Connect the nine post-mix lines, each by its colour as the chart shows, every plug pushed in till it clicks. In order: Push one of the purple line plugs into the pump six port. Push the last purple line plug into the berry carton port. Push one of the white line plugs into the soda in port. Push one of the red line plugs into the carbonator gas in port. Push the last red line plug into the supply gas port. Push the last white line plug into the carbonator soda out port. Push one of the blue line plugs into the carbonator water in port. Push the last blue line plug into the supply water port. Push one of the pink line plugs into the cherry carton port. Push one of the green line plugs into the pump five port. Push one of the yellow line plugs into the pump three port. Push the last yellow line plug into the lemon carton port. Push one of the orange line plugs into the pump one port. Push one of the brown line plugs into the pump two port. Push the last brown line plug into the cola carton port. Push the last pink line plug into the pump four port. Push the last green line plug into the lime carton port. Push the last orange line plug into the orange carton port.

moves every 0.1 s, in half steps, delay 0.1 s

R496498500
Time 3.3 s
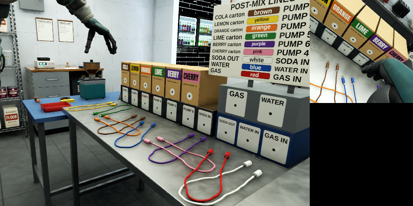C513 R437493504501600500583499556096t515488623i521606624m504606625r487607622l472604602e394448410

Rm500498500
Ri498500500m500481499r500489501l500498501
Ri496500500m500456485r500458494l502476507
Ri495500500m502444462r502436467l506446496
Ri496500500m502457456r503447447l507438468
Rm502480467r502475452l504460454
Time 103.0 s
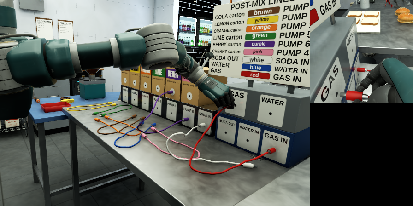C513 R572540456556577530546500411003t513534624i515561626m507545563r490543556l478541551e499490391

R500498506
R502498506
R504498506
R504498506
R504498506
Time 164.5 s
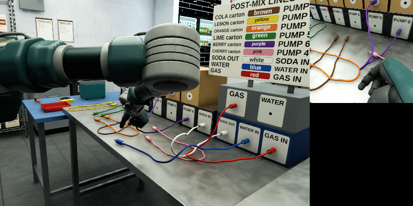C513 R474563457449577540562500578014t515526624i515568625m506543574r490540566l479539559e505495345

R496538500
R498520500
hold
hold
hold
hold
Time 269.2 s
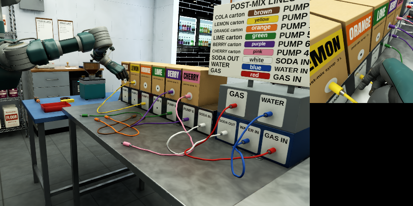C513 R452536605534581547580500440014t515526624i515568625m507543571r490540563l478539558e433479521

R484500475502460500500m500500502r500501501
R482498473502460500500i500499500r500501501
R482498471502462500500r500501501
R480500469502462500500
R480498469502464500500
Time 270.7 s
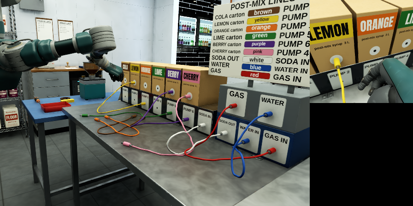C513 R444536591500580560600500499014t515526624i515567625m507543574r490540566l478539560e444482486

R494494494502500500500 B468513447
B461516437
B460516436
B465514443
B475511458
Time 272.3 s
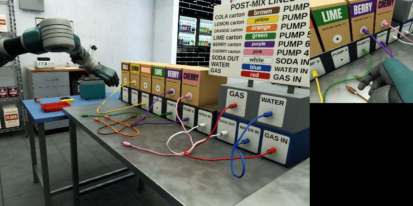C513 R445536541516579559596500473014t515526624i515567625m507543574r490540566l478539560e418482439

R496506498500492500500
R496516496502482500500
R496524494502472500500
R494528494502466500500
R494532494502464500500
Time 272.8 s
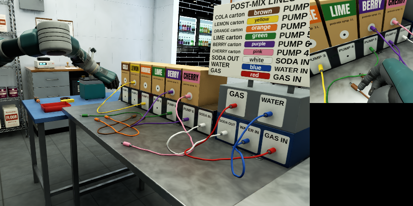C513 R445539540509579560599500484014t515526624i515567625m507543574r490540566l478539560e417484435

R494534494502464500500e493540458
R494532494502464500500
R496532494502464500500
R494532494502462500500
R494534494502462502500
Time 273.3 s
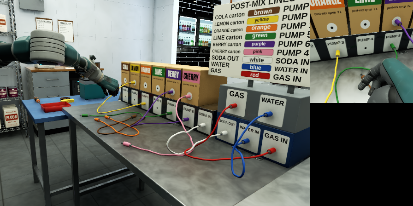C513 R443549539487578561598500521014t515526624i515567625m507543574r490540566l478539560e416492425

R494534496502464502500e497518490
R496534496502464502500e500514498
R494536496502464500500e502512504
R496536498502466500500e505510510
R496542498502470500500e507520514
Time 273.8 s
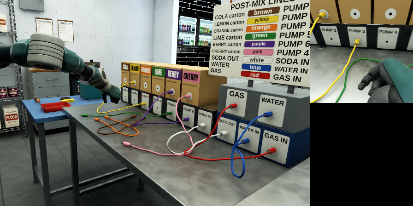C513 R442557538469577555587501549014t515526624i515567625m507543574r490540566l478539560e415495423

R496544500502472500500
R496542500502474500500
R494536500502478500500
R494524500502486500500
R494510500
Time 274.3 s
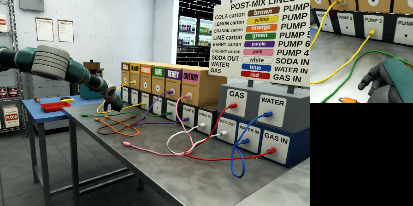C513 R442569537456577547573500569014t515526624i515567625m507543574r490540566l478539560e417503426

hold
R496498500
hold
R494508506
R487528515500504500500
R483542517500506500500e505516518
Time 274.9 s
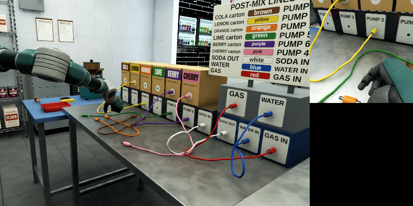C513 R442571538455576546572500570014t515526624i515567625m507543574r490540566l478539560e417505427

R485542515e503524514
R489534509500502500500e501526508
R494524504e501524508
R496516500e498518500
R496512500e498516500
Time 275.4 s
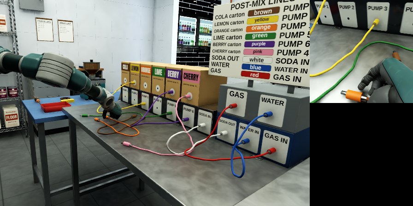C513 R439580541456576548574500568014t515526624i515567625m507543574r490540566l478539560e418510431

R496508500
R494508500
Rt499500500
Ri499500500
Rt499505500i500496500
hold
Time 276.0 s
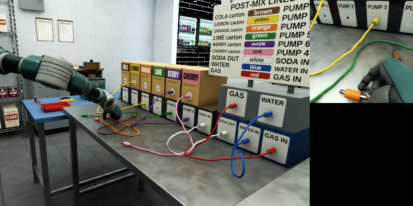C513 R440582541457576548574499567014t516526624i516567625m507543574r490540566l478539560e418512431

Ri500496500
R492506499498500500500t499505500i500495500
R492506499t498505500i500495500
Rt498505500i500494500
Rt498506500i500494500
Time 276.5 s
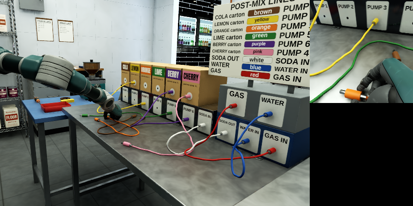C513 R440581541457576548574499567005t517532625i516563626m507543574r490540566l478539560e418511431

Rt499506498i500493498
Rt500516494i502484494m500500498r500500498l501500498
Rt501524490i504476489m500500497r500500497
Rt502526489i505474488l501500497
Rm500500497r500500497
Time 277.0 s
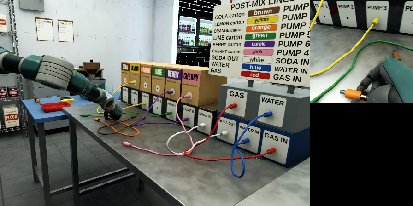C513 R440582541457576548574499567002t516535624i516560626m507543572r490540564l479539558e418512431

Rm500500497r500500497l501500498
Rm500500497l501500498
Rm500500497r500500497l500500498
R494500498
R494488498m500500497r500501497l500500498
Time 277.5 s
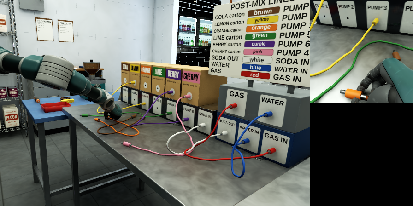C513 R440582541457576548574499567002t516535624i515560625m507544568r490540560l479540555e418512431

R494464496498502500500
R494438496498506500500t501522492i504477491m500500497r500501498l500501498
R493438492498512498500t500514495i503485495m500500497r500501498l500501498
R491458487498518498500t500511496i502487496m500501498
R487474485498522500500r499501499l500501499e492482472
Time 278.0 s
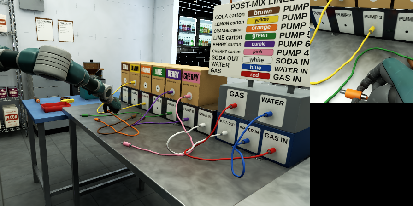C513 R439571540460577550578500563002t516535624i516561626m507544563r490541557l478541552e417504428

R483480483500526502500r499501499
R483480481500532500500i502487496r499502499
R485478479500536498500
R486478477498538498500
R486478475498538498500
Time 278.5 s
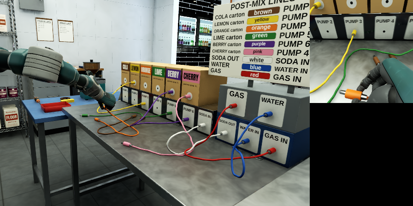C513 R436566535475577558592500540003t516534624i515561626m507545563r490543556l478541551e414505420

R484476475500538500500t501514496i502486495
R484474471500538500500t502516495i503483494
R482474469498536500500t502519494i503481493
R482474467498534498500t502521492i504479491
R482474469498532498500t502523491i504476490
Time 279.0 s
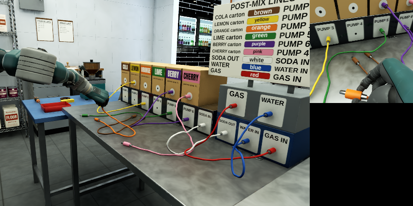C513 R434559527496578562600500507003t516535624i515561626m507545563r490543556l478541551e411506415

R486478473500526500500t503525490i505474489
R492482476500518500500
R497490484498510500500t507521492i497478490
R497496492t509514496i501485495m500501499
Rt508512496i502488496
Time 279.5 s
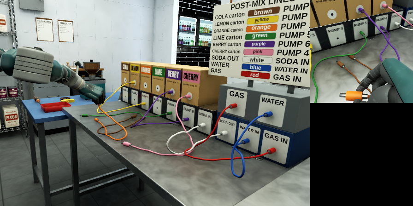C513 R432555521507578562599500489003t514535624i516560626m507545563r490543556l478541551e410505413

R496500500500500500500t504512496
Rt501512496
hold
hold
B501501500
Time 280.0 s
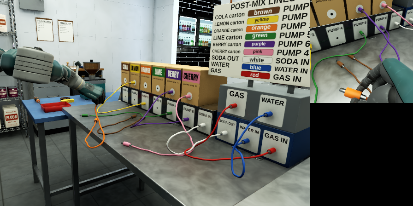C513 R432555521507578562599500489004t518534624i516561626m507546562r490543556l478541551e410505413

B503507500
B506518500
B509529501
B512539501
Rt499512497 B515547501
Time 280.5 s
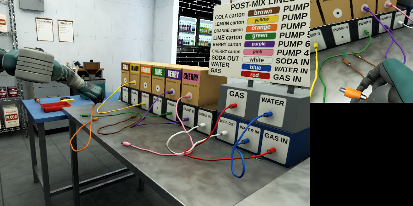C513 R428555529507578562599500489004t518534624i516561626m507546562r490543556l478541551e408505420

B518554501
B520560501
B521564501
B521566501
B521566502
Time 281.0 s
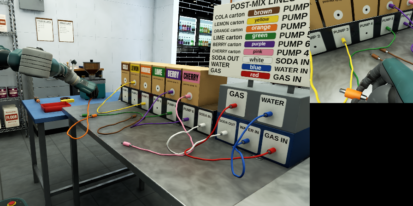C513 R414555558507578562599500489004t517534625i516561626m507546562r490543556l478541551e394505447

B521565502
B520562501
B519557501
B516550501
B514542501
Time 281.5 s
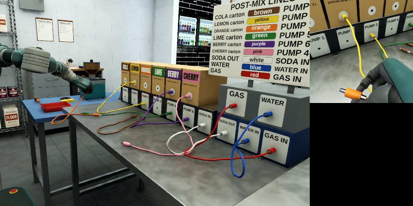C513 R398555589506578562599500490004t517534625i516560626m507546562r490543556l478541551e378505478

B511533500
B508524500
B504514500
hold
hold
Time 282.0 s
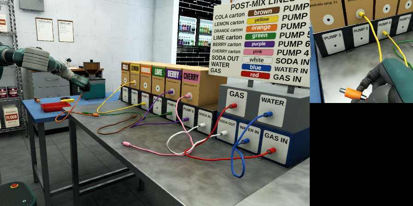C513 R391555602506578562599500490004t517534625i516560626m507546562r490543556l478541551e370505493

hold
hold
hold
hold
hold
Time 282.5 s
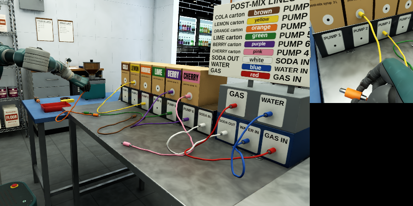C513 R391555601506578562600500490004t517534625i516560626m507546562r490543556l478541551e371505493

hold
hold
R513500511500508500500
R530502524500518500500
R545504539498526500500
R553504544498532500500
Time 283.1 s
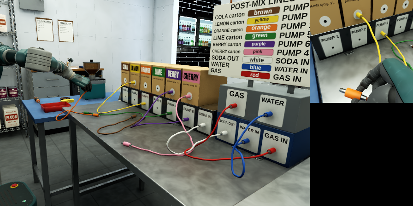C513 R394556604510578562599500484004t517534625i516560626m507546562r490543556l478541551e373506497

R557504548498534498500
R559504548498536498500t501516495i502485495
R561504548498536500500t502518493i503483493
R561504548500536500500t502521492i504480492e516500589
R562506550500536498500t502523491i504478491e511504595
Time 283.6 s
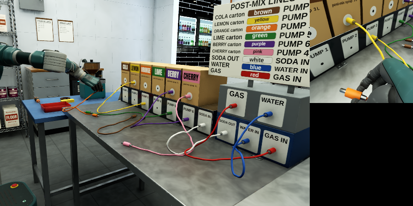C513 R411557616527579555589500455004t517534625i515560626m507546562r490543556l478541551e380508520

R562508552498536498500t502524490i504475490e505510600
R562520550498536500500t502525489i503474488e499516600
R562528550500536500500i505474489
R555538544500532500500
R547544539498526500500
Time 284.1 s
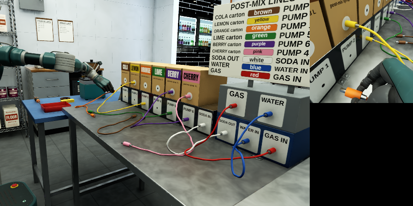C513 R429562628543580543570500429003t517535624i515560626m507545562r490543556l478541551e381511546

R536542528498520498500
R523532518500514498500
R511518509
Rt501521492i504477490
Rt500514495i503484494
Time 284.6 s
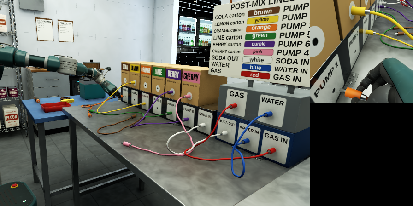C513 R438571635549580535558500418003t517535624i516561626m507545562r490543556l478541551e376516562

Rt500511497i502487496
hold
hold
hold
R500500504500500502500
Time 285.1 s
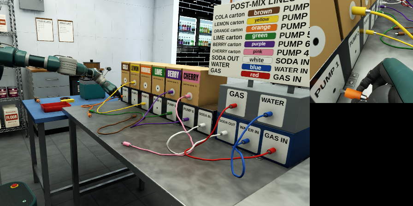C513 R438571635549580535558500419004t517534625i516561626m507545562r490543556l478541551e376516562

R503500510498500502500
R505500512
R505498508
R504498506
R504498504
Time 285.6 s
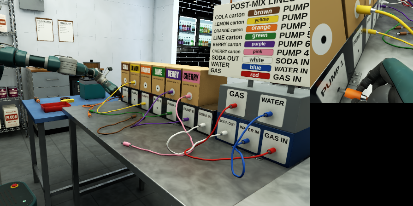C513 R440571637548581534558500419004t516534625i516561626m507545562r490543556l478541551e375516565

R504498504
R504498504
hold
Rt502514495i502486495
Rt502516494i502483494
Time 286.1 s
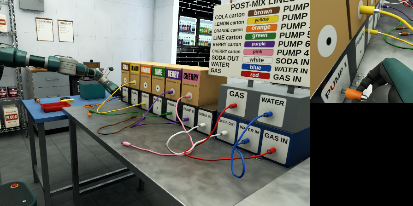C513 R441571638548581534558500419004t516534625i516561626m507545562r490543556l478541551e375517567

Rt502519493i503481493
Rt503525490i504475489m500499501
R500496504t505536482i507464480r500500501
R502496506t506541477i508459475
R503496514500502500500i505458473
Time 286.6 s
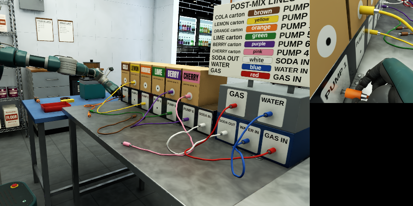C513 R442571637548581534558500418002t516536624i520561626m507545563r490543556l478541551e375517567

R503498516500506500500t508540477
R503498516502506500500t509539478i509458474r500500499
R503498516502506500500
R505496516502506500500
R507498518500506498500
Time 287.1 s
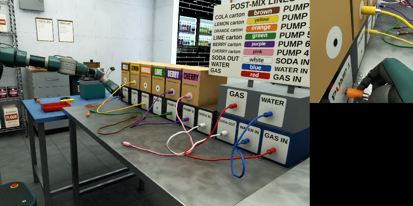C513 R442571639549581532554500416001t514538623i515562626m507545563r490543556l478541551e372517572

R507498516500504498500t510536480i511455473
hold
hold
hold
R496496504t505519492i505474490
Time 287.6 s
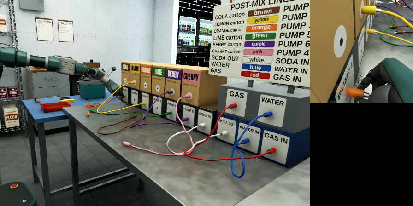C513 R443571641551581529550500413000t513540623i515564626m507545563r490543556l478541551e370517577

R494496502t500501500i500500501
R494496502t499499500i498501500
R492492501t499499500i496502500
R479480487t500498500i499501499
R466460472500498500500t500497500i499500499
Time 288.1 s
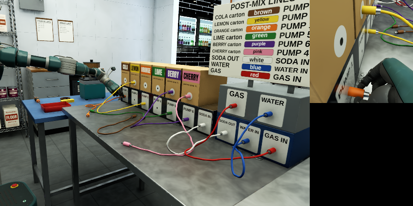C513 R443571641551581530551500414003t513539623i515568627m507545563r490543556l478541551e371517575

R463434458502496500500t501490500i499502498m500499504r500499504l500500502
R468418448500494500500t501490501i499502499m500499506l500499503
R480410439500492500500i500499499m499500507r500498507l501498506
R489412435500490498500t501496501i500498500m499500506r500500504
R503422424500490498500m500500502r500501503l500500503
